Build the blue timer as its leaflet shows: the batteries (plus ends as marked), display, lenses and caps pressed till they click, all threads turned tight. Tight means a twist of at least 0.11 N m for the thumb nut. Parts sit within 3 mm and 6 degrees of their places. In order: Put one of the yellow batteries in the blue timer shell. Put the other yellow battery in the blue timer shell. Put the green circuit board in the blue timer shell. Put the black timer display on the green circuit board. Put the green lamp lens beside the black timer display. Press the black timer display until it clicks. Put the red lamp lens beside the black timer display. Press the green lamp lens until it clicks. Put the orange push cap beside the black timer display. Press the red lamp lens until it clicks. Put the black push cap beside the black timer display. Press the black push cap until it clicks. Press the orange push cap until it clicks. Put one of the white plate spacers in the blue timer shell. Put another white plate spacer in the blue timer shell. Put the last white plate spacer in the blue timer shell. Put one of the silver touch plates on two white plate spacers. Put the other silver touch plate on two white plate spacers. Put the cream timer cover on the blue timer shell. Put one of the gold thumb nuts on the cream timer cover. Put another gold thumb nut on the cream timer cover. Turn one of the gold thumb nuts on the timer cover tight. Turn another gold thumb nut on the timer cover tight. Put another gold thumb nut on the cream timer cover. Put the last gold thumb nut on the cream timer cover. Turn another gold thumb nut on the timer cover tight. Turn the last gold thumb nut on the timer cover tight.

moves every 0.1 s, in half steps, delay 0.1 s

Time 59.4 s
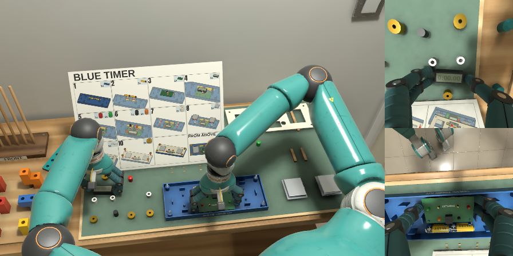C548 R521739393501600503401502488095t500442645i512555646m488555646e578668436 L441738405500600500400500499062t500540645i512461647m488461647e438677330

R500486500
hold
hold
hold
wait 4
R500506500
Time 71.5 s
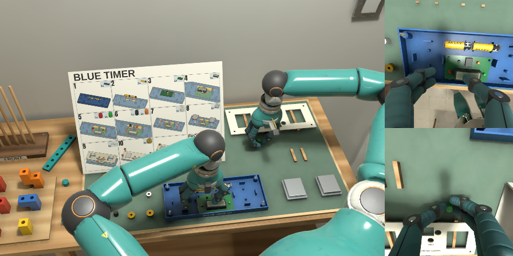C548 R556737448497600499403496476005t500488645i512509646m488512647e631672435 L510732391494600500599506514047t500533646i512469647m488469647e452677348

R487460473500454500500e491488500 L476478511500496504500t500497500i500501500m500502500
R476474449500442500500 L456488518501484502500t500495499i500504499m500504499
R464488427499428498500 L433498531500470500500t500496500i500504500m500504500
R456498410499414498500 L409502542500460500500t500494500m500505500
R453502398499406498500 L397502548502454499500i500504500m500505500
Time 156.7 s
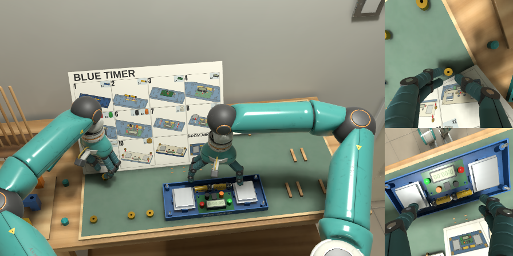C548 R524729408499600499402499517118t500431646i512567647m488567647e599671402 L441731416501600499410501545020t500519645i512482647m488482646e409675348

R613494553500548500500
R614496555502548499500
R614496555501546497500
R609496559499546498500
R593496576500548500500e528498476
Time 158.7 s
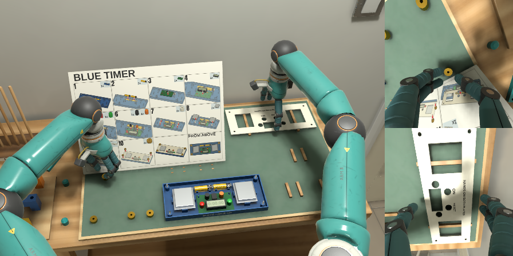C548 R568733475501600501487499599120t500431646i512567647m488568647e593679405 L440731416501600499410501545020t500519645i512482647m488482646e409675348

hold
R500508500
R500518500
R500524500
R500526500
R498524501
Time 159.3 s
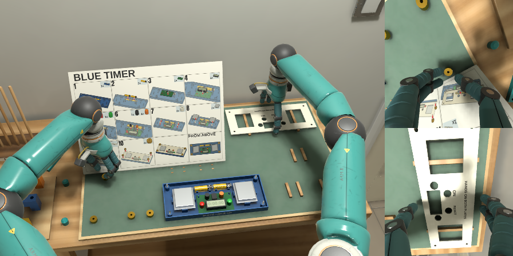C548 R568737475501600501487500599120t500431646i512567647m488568647e594680405 L440731416501600499410501545020t500519645i512482647m488482646e409675348

R498520501
R499512498
hold
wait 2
Rt500509500i500493500m500493500
R501500502t500513500i500489500m500489500
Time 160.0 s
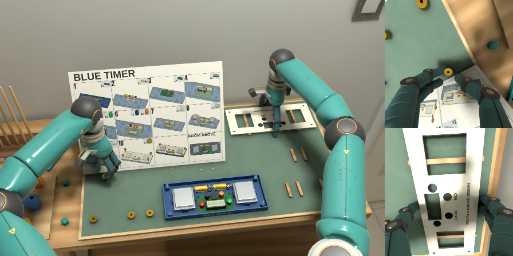C548 R567740475501600500487500599119t500431646i512567647m488568647e594682406 L440731416501600499410501545020t500519645i512482647m488482646e409675348

Ri500489500m500489500
Rt500500501i500501500m500502500
R500500500t500503502i500500501m500500501
Rt500507503i500497502m500497502
Ri500494501
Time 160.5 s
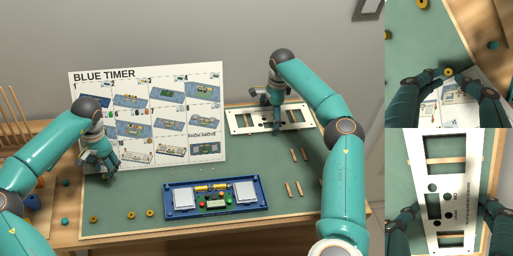C548 R567740476501600500487500599109t500437646i512562647m488563647e594682406 L440731416501600499410501545020t500519645i512482647m488482646e409675348

Rt500508501i500492501m500493501
R500500500
R500488500
R500472496t500508501
R501460484
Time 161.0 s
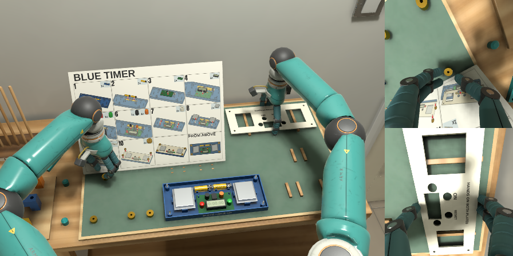C548 R567738475501600500487500599106t500438646i512560647m488561648e594682406 L440731416501600499410501545020t500519645i512482647m488482646e409675348

R503456468
R505466445501500502500e562466473
R507482424
R508494413
R508498413
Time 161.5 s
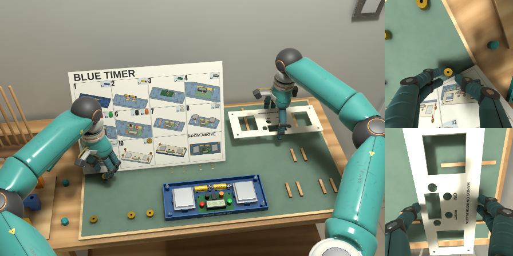C548 R569730461500600501487499599106t500438646i512561647m488561648e608675399 L440731416501600499410501545020t500519645i512482647m488482646e409676348

R508500413
R505500412
R507500411
R508500413
R506500413
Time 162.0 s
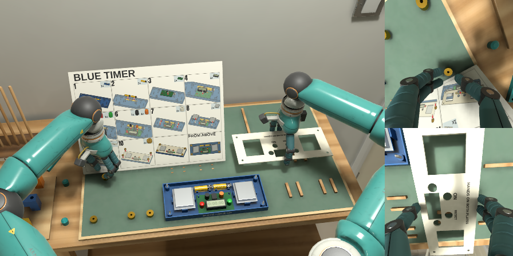C548 R570730437500600502487498599106t500438646i512561647m488561648e625673388 L440731416501600499410501545020t500519645i512482647m488482646e409676348

R506502413
R508500413
R508500413
R506500413
R500500414
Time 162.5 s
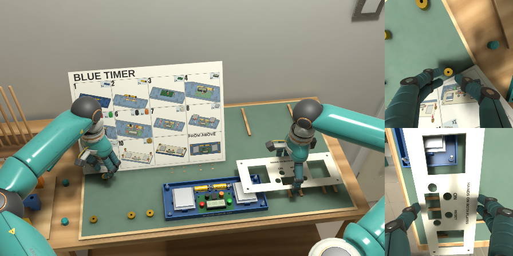C548 R572731415500600502487498599106t500438646i512561647m488561648e636671376 L440731416501600499410501545020t500519645i512482647m488482646e409676348

R480500423
R456500439
R434500471e457492551
R419500500e435486570
R414498518
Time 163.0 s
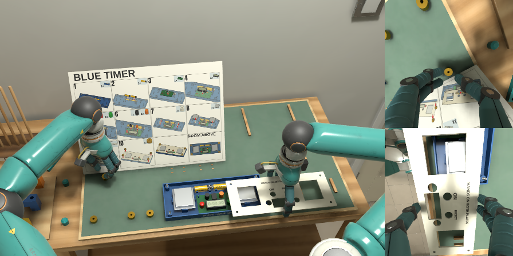C548 R561731397500600501487499599106t500438646i512561647m488561648e635670376 L441731416501600499410501545020t500519645i512482647m488482646e409675348

R414500524
R415500526
R417500525
R417498525
R416498524
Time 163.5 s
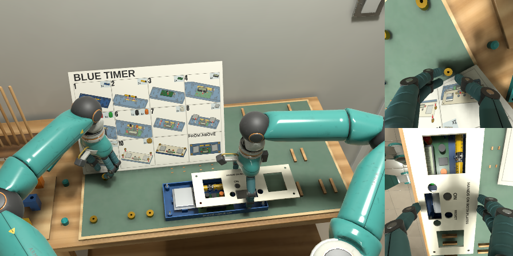C548 R538731404501600501487499599106t500438646i512561647m488561648e614669395 L440731416501600499410501545020t500519645i512482647m488482646e409675348

R420498522
R427500523e430498524
R449504517e449498515
R471508509e473502508
R490506502498500501500
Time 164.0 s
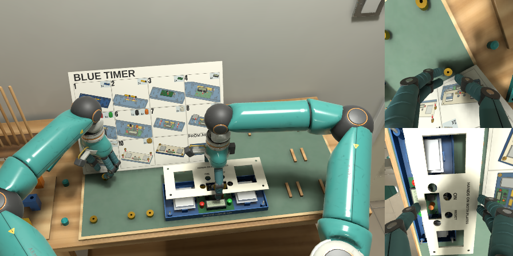C548 R519731410500600501487499599106t500438646i512561647m488561648e594669403 L440731416501600499410501545020t500519645i512482647m488482646e409675348

R498502501
hold
hold
hold
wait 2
R502500490
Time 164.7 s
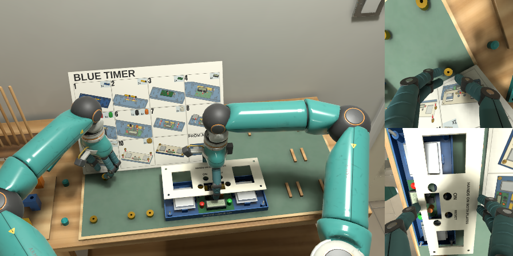C548 R519732410500600500487500599106t500438646i512561647m488561648e593670403 L440731416501600499410501545020t500519645i512482647m488482646e409675348

R503502479
R504504465502500499500
R505504458
R505504463
R503502474
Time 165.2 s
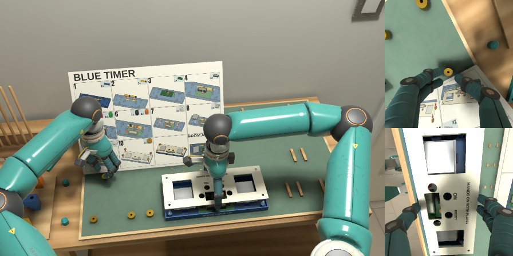C548 R520733402501600501487499599106t500438646i512561647m488561648e594669403 L440731416501600499410501545020t500519645i512482647m488482646e409675348

R502502486
R500504496
R500510500
R500514500
R500516500
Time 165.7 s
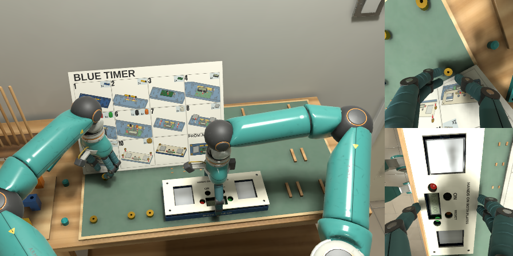C548 R520734400501600501487499599106t500438646i512561647m488561648e594670403 L440731416501600499410501545020t500519645i512482647m488482646e409675348

R500514500
R500508500
R500504500
hold
hold
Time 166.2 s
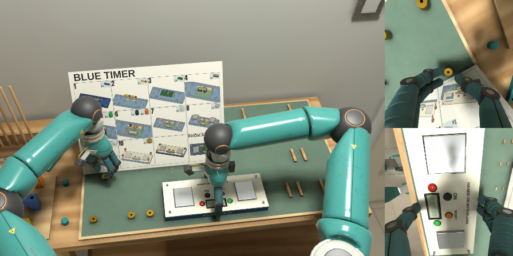C548 R520737400501600501487499599106t500438646i512561647m488561647e594671404 L440731416501600499410501545020t500519645i512482647m488482646e409675348

R500500500t500505501i500494501m500496501
R500498500t500502500i500498500m500499500
Rt500499500i500501500m500501500
R500496500t500498500i500502500m500502500
R500486500t500497500i500504500m500503500
R500476500t500496500i500504500m500504500
R500472500t500496500e502484495
R500474500i500502500e504482494
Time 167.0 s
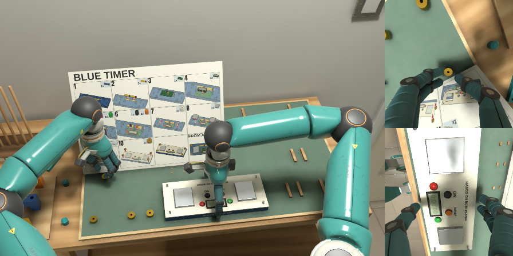C548 R520734400501600501487499599113t500434646i512565647m488564647e594670403 L440731416501600499410501545020t500519645i512482647m488482646e409675348

R500484500m500501500
R500494500i500501500
hold
Rt500500499m500501499
R500500500
hold
R497500499t500504500i500497500m500496500
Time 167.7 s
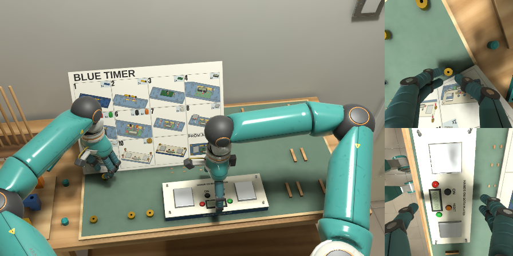C548 R520730400501600501487499599118t500432645i512567647m488567647e594668402 L440731416501600499410501545020t500519645i512482647m488482646e409676348

R488500497t500512500i500489500m500488500
R472500493500492500500t500512500m500488500
R453500484500458500500t500509500i500490499m500488500
R437500479500422500500t500506500i500489499m500488500
R430500477500406500500t500504500i500489500m500488500e430508511
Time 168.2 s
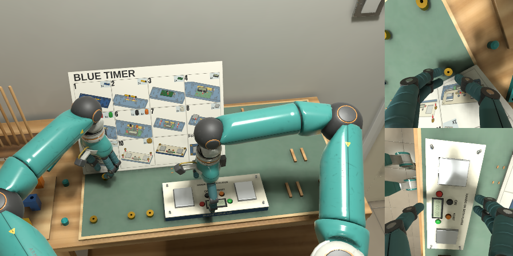C548 R512730397500600501465499594094t500444645i512555647m488554646e588668404 L440731416501600499410501545020t500519645i512482647m488482646e409676348

R430500477501400502500t500505500i500488500m500488500e428510507
R430500477501398502500t500507500i500487500m500488500e431510503
R431500479499400503500t500508500i500488500m500488500
R430498477499400503500t500509500i500488500m500488500
R430500477501400502500t500509500i500488500m500488500
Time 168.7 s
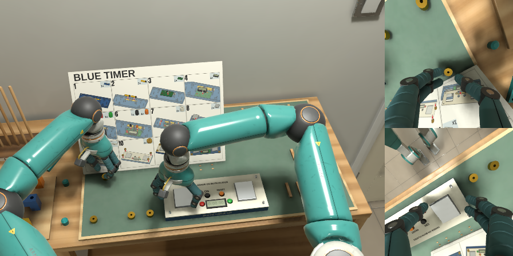C548 R492730391499600499404499527067t500453646i512538646m488536647e568672406 L440731416501600499410501545020t500519645i512482647m488482646e409676348

R433502478501404502500t500509500i500488500m500488500e431512490
R441506481501412502500t500511500i500488500m500488500
R459514488501440502500t500512500i500489500m500495500
R480522494501468502500t500512500i500495500m500495500
R493516499t500512500i500496500m500496500
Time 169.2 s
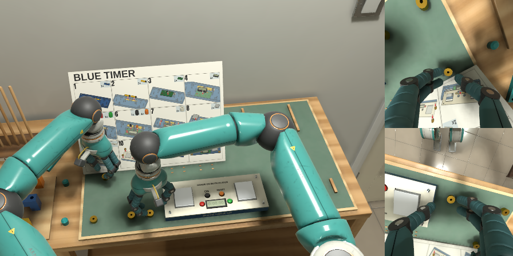C548 R477732387499600498411498455037t500468646i512521647m488522647e552676404 L440731416501600499410501545020t500519645i512482647m488482646e409675348

Rt500503500i500499500m500499500
R502500499500500500500t500503499i500495499m500495499
Rt500504500i500499500m500499500
Rt500503500i500499500m500498500
Rt500506499i500498499m500497499
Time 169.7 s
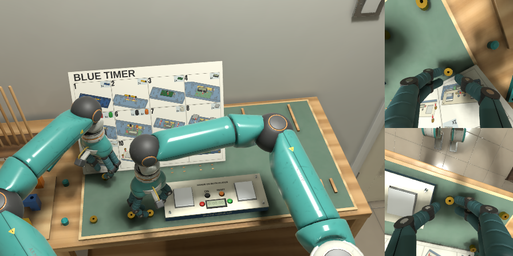C548 R477734387498600499412498452024t500477645i512518646m488518646e551677404 L440731416501600499410501545020t500519645i512482647m488482646e409675348

Rt500501500i500500501m500499500
Rt500503499i500498499m500498499
Rt500501501i500501501m500502501
Ri500501500
hold
Rm500501500
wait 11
R498508501
R498516501
R500522500
